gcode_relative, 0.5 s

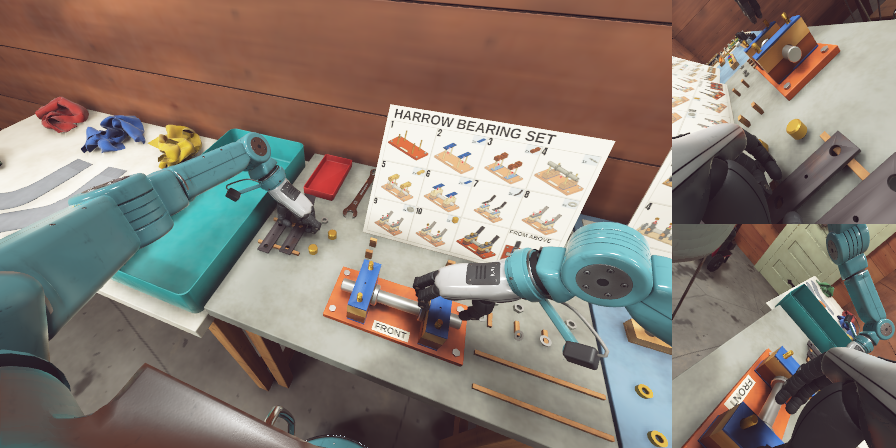R 384 -64 119, 9 2 -100, -1 100 2, 46, tips 15 17 124, 21 77 125, 4 77 125. L 530 283 6, 0 0 -100, 0 100 0, 23, tips 16 -20 106, 17 -73 107, 6 -43 74. Base. Camera 126 28 564, 61 24 -75, 36 -93 0

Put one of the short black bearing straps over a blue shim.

T1 G91 G1 X0.0 Y0.0 Z0.0 A0.0 B0.0 C0.0 S45.9
T2 G91 G1 X0.1 Y-0.2 Z-1.3 A0.0 B0.0 C0.0 S14.2
T2 M100 (thumb) 0.9 -4.9 -0.4
T2 M100 (index) 1.1 9.0 -0.4
